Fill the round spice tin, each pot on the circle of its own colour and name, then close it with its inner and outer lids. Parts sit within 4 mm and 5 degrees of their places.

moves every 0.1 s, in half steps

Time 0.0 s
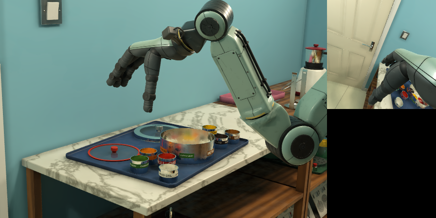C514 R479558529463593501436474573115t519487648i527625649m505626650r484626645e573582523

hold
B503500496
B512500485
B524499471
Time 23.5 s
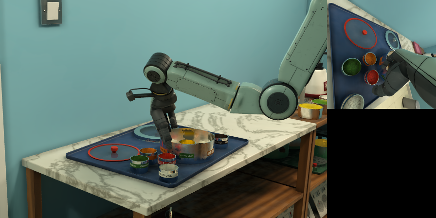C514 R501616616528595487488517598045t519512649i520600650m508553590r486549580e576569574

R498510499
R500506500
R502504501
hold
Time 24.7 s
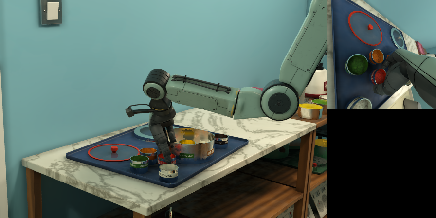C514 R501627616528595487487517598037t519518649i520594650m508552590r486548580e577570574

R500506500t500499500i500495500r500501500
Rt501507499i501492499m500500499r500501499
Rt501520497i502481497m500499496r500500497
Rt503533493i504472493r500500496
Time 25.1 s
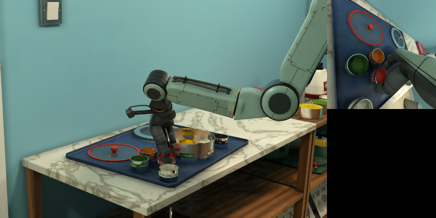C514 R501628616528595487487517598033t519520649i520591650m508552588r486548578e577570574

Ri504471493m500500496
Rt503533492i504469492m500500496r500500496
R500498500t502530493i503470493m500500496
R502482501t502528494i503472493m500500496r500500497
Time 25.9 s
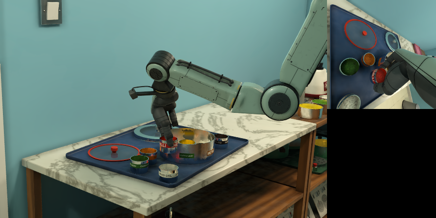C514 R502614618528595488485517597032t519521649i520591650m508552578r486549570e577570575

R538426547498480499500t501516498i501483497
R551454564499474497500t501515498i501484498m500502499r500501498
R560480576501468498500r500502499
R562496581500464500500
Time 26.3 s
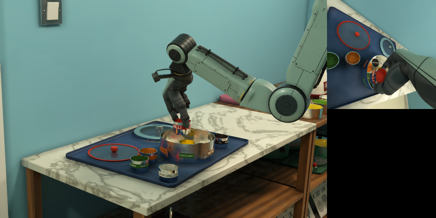C514 R515603634530595494463518591033t519520649i519591650m508554576r486551567e584572577

R564502582500464500500
R563504580503466499500t501513498i502487498
R559508575503468499500t501511499i502488498
R547512559502474501500t500510499i501490498
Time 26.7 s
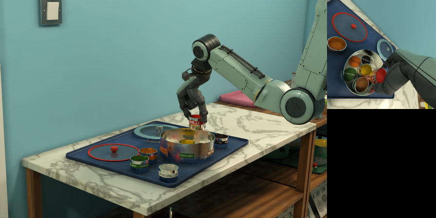C514 R526604649531595501443518580034t520520649i519591650m508554576r486552567e594574579

R533516542502482501500t500512498i501488498
R518516524503490499500t501517497i502484497
R508514509501496498500t501522496i503479496
R503508502t502523496i504477496
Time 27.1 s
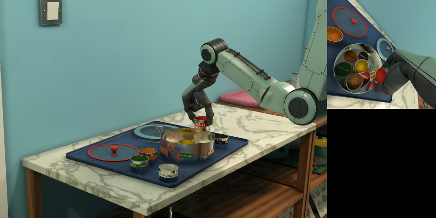C514 R532608656531595504436517575033t519520648i519591650m508554576r486552567e597574579

R502504501
R500502500502500501500
hold
Rt502522496i502478495
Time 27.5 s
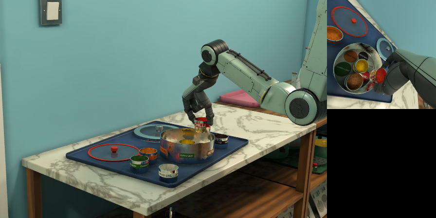C514 R532608656530595505436517575033t519520649i521591650m508554576r486552567e597574579

hold
hold
R501516498t502521496i502479496
R504532498
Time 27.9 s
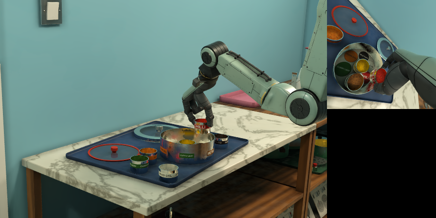C514 R532610656530595505436517575033t519520649i520591650m508554576r486552567e598574578

R504542498
R501542498502500501500
R501544498i503480496
R500546500t502520497
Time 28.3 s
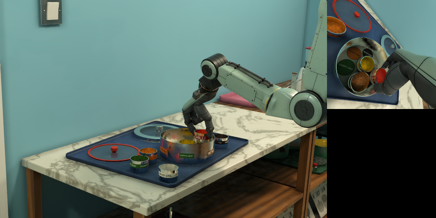C514 R532620655530595505436516575033t519520648i520591650m508554576r486552567e600575576

R500540500
R500532500t501515498i501485498
R501522498t500505499i500495499
R500512500t500500499i500501500
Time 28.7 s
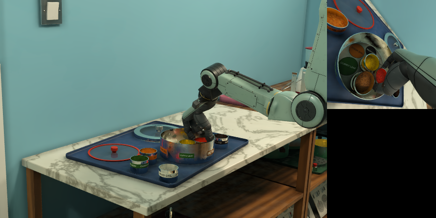C514 R532626655530595505436516575034t519520649i520591650m508554576r486552567e601575575

Rt500499500
Ri500501500
Rt500500501i500501500
Rt500499500i500502500
R500498500
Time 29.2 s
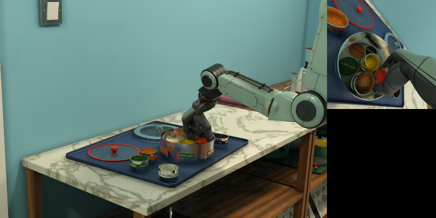C514 R532627655530595506436516575037t519517649i520593650m508554576r486552567e601575575

R500482500
R498462499m500499504r500498503
R499446497m500500507r500497507
R497442494500496500500t501499500i500502500m500500507r500497508
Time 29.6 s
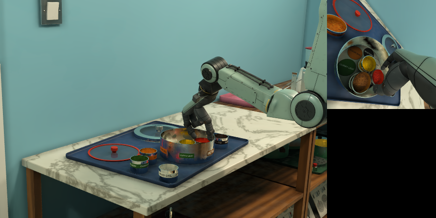C514 R532619655530595506436516575038t519517648i520594650m508553580r486550571e600575576

R488452472500490500500t501496500i500505500m500500507r500498507
R477470448498482499500t500496500m500499506r500500505
R466486423498474499500m500499505r500500504
R460494408498468499500
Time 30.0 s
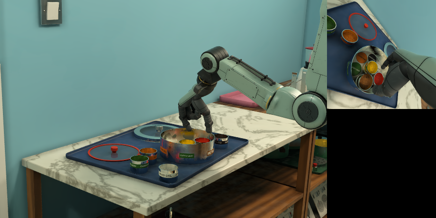C514 R527612645529595510426516566044t519513648i520599650m508553588r486549578e601575573

R459500403498466499500
R458500404498466499500m500500501
R458502404498466499500
R456502404497464501500
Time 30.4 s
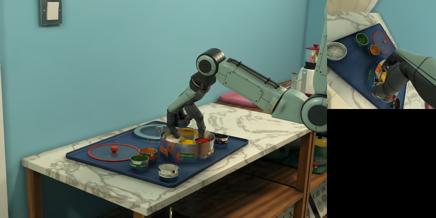C514 R518612624527595517412517544044t519513648i520599650m508553590r486548580e605576569

R457504402497464501500
R459504403497466501500
R460506405497468501500
R461510411498468499500
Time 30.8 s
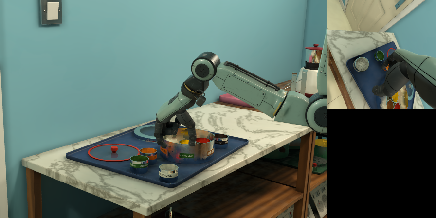C514 R508612603521595523404517520044t519513648i520599650m508553590r486548580e606576567

R467516428498474499500
R477518448497482501500
R487516470497490501500
R494514487497494501500
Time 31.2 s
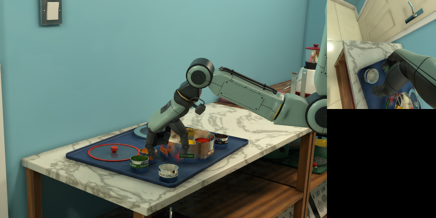C514 R503616591519595526402518506044t519513648i520599650m508553590r486548580e604576567

R498510496
R500506500
hold
hold
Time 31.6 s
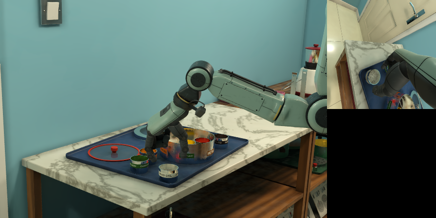C514 R503617590518595525402517504044t519513648i520599650m508553590r486548580e605576567

hold
R498518499t500502500i500499500
R498536499t500508500i500493500m500500499r500500499
R501542498t500502500i500499500m500499500r500500501
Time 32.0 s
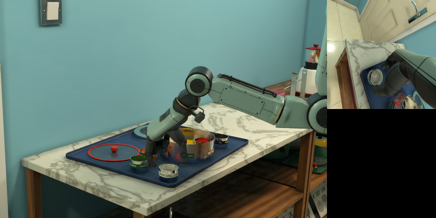C514 R502622590518595525402518504038t519517648i520595650m508553589r486548579e605576566

R501540498t500506500i500495500m500500499r500500499
R500530500t501515498i501486498m500500497r500500497
R500516500t500499500i500497500m500500501r501500500
R500506500t501505500i501495500m500500501r500500501
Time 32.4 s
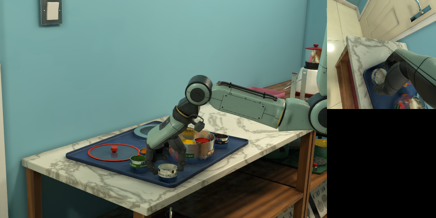C514 R502627590518595525402517504035t519518648i520593650m508552589r487548578e606576566

Rt502518498i502484498m500500498r500500499
Rt502531494i503472494m500500496r500500496
Rt502532493i503470493
Rt502533492i504468492m500500496r500500497
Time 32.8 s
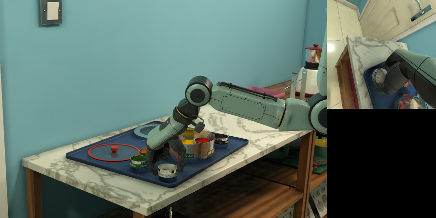C514 R502628590518595525402517504032t519521648i519591650m508552585r487548575e606576566

Rm500500496r500500497
R500498500t503530493i505471493m500500496r500500497
R501484503t502527494i504473494m500500496r500501497
R500466507t502524495i503475495m500500496r500501497
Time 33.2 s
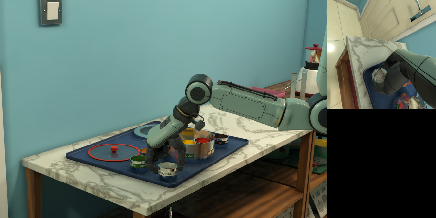C514 R503626591518595525402517504032t519521648i520592650m508552580r487549572e606576566

R504442521t502522496i503478496r500501497
R509428537500498500500t502521496i503479496m500501497r500501497
R515434559500494500500t502519497i503480497
R519446575501492498500m500501498r499502498
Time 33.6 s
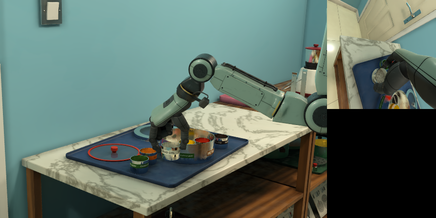C514 R505612600516595525401517501033t519520649i520592650m508553576r487550568e605576567

R520460585501492498500t501520497
R522474591500492500500i502479496
R523486594500492500500
R524492595501492498500
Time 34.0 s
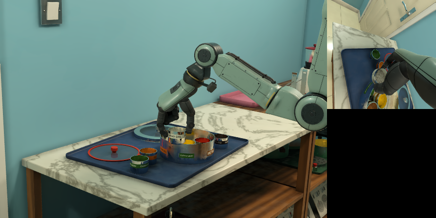C514 R510607621515595526402517494033t519520649i520592650m508554576r486552567e601576571

R523494596501492498500
R523498594501492498500
R522500595502490501500t502520497i502481497
R523502596502490501500
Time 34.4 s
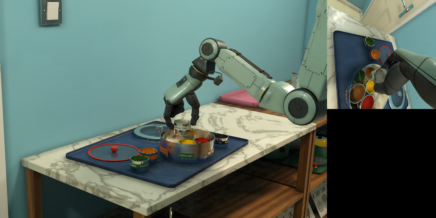C514 R515606642513595527402517487033t519520649i519592650m508554576r486552567e596574579

R525502593501492498500
R522502586501494498500
R517502572502494501500
R512502551502494501500t502518497i503482497
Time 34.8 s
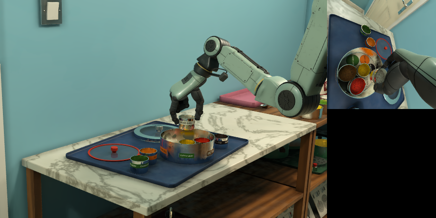C514 R519607659511595528403517482033t519520649i519592650m508554576r486552567e593572589

R508504530
R504504516
R501504505t502520496i502480496
Rt502523496i502477496
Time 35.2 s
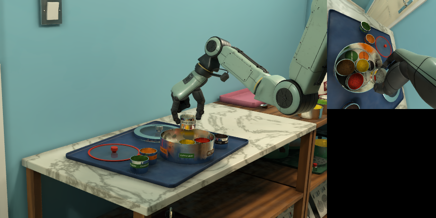C514 R520608663511595528403517481033t519520649i520592650m508554576r486552567e592571591

R500502500t502524495i502476495
Rt503525495
Rt503524495
Rt502523496i503477496
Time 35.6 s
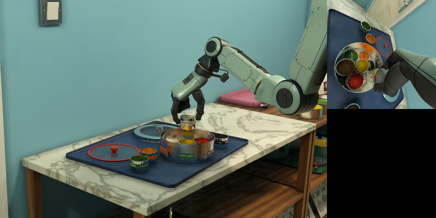C514 R520608663511595528403517481033t519521649i519592650m508554576r486552567e592571591

hold
Rt502522496i503478496
R500502500t502521496i503479496
R501514498t502520496
R501530498
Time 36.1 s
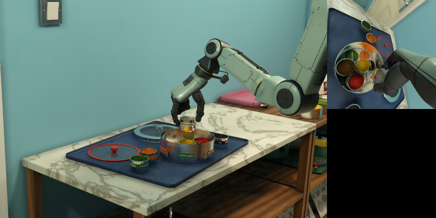C514 R520611663511595528403517481033t519520648i519592650m508554576r486552567e592571591

R501542498t502521496
R501546498t502523496i503477496
R501546498t502524495i503476495
R500544500
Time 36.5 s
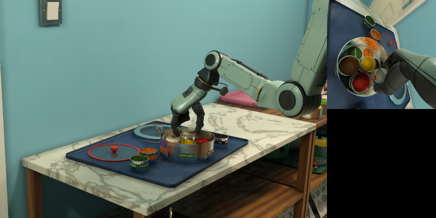C514 R520619663511595528403517481033t519521648i520592650m508554576r486552567e593572589

R498538499
R498532499t501518497i502482497
R500522500t500506499i500494499
R501512498t500499500i500501500
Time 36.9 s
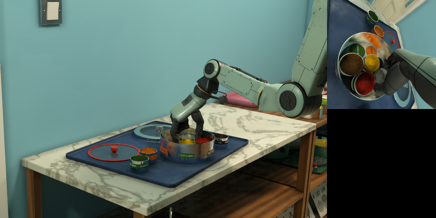C514 R520627663511595528403517481034t519520648i519592650m508554576r486552567e594572589

hold
Rt501500500
R500502500t501500500i500501500
Rt500498500i500502500
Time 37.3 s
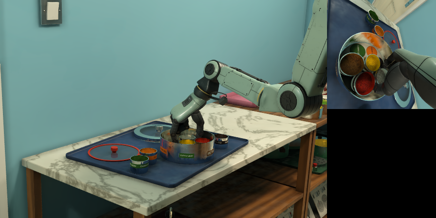C514 R520627662511595528403517481036t519518648i519594650m508554576r486552567e594572588

R500496500t500498500
R500480500
R499462497498502499500t500498500i500501500m500499506r500498505
R487446486496506500500t500496500i500504500m500498509r500499506
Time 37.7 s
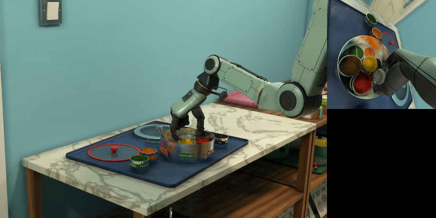C514 R520622662512595527403517482039t519516648i519596650m508553579r486550570e594572589

R474440469488510500500m500499510r500499506
R458450448481516501500m500500507r500499507
R446468433477522500500m500501505
R440486424474526501500r501499505
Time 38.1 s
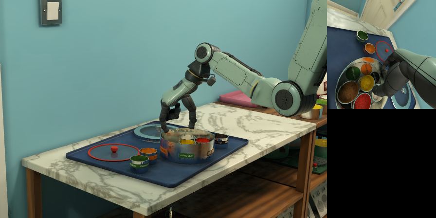C514 R510612649514598512401515494044t519513648i519599650m508552588r486549578e590571589

R438496423474526501500
R440500424471526502500m500500501
R441500425471526502500
R441502425473526503500
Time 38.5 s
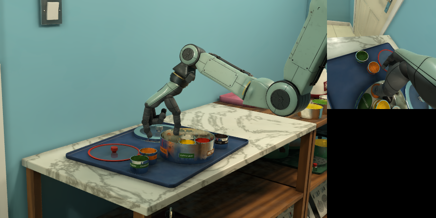C514 R497612631513598488402515511044t519513648i519599650m508553590r487549580e585570587

R441504425473526503500
R444508424473524503500
R447510428475522504500
R457514443480520502500
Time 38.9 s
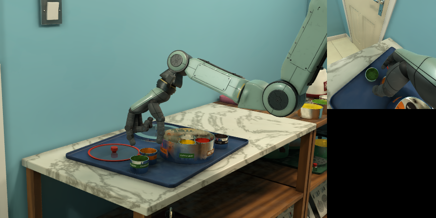C514 R484614614508594468405517525044t519513648i519599650m508553590r487549580e582570584

R470516460486514501500
R483516477492508502500
R492512491496504502500
R498510496
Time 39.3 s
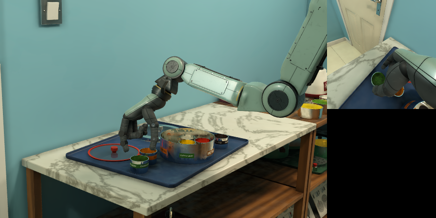C514 R481617609506593463406518529044t519513648i519599650m508553590r487549580e581570583

hold
R502502501
hold
hold
hold
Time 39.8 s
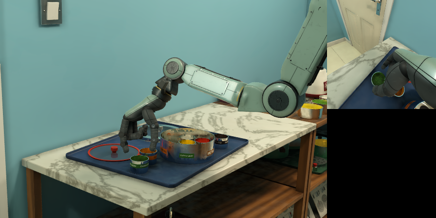C514 R481618609505593462406517530044t519513648i519599650m508553590r487549580e581570583

R500518500t500502500i500499500
R501536498t501508500i501493500m500500499r500500499
R501542498t500502500i500499500m500500501r500499500
R500538500t500505500i500495500m500500499
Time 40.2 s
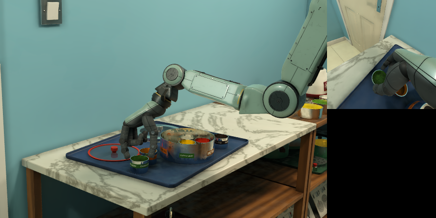C514 R481624609506592462406518529037t520518648i520595650m508553589r487549579e582570583

R502528501t500515498i501486498m500500497r500500498
R502516501t500502500i500497500m500499500r499500500
R500508500t500504500i500495500m500500501
Rt501516498i502484498m500500499r500500498
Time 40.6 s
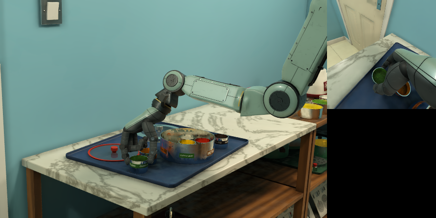C514 R481628609505593462406517529035t519519648i520593650m508552589r486548579e582570583

Rt502529494i503472494m500500496r500500496
Rt503532493i504470493
Rt503533492i504469492m500500496r500500497
Rm500500496r500500497
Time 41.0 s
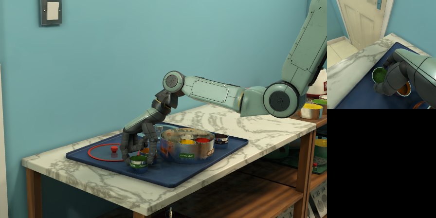C514 R481628609505593463406517529032t520521648i520591650m508552585r486548575e582570583

R500498500t502530493i504470493m500500496r500501497
R502482501t502528494i504472494m500500496r500501497
R505460503t501525495i503474495m500500496r500501497
R515434511t501522496i503477496r500501497
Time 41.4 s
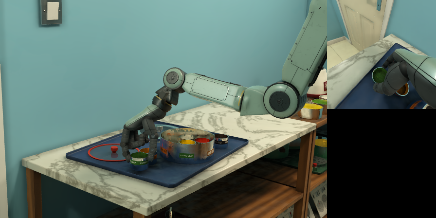C514 R481624609505593463406517530032t520521648i520591650m508552579r486549571e583571582

R528418520t501520497i502480497m500501497r500501497
R547424534t501518497i503482497r500501498
R567442548t501516498i502483497m500501498r500502498
R579466555t501515498i502484498m500501499
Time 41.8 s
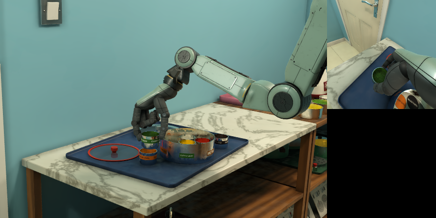C514 R491608616505593463406517530033t520520648i520592650m508553576r486551568e586571584

R585484558t501517497i502483497
R585496560t501519497i502482497
R584502559i502481497
R572504551t501522496i503479496
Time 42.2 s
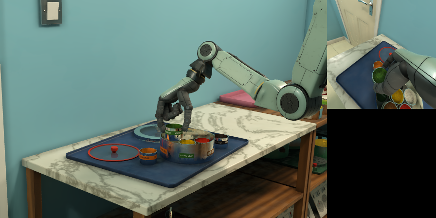C514 R510607629505593463406517530033t519520648i519592650m508554576r486552567e593573585

R556504539
R535506523t501521496
R518506513
R508506507
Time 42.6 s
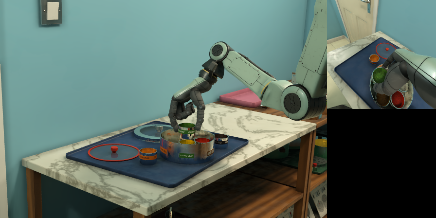C514 R518608635505592462406517530033t519520648i520591650m508554576r486552567e596573586

R502504501t502522496i503478496
R500502500
hold
R500500500
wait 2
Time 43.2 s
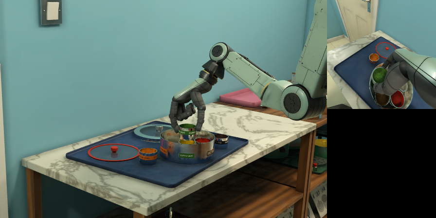C514 R518608635505593463406517529033t519520648i520591650m508554576r486552567e596573586

R501516498
R502532497
R502540497
R500542500501500503500
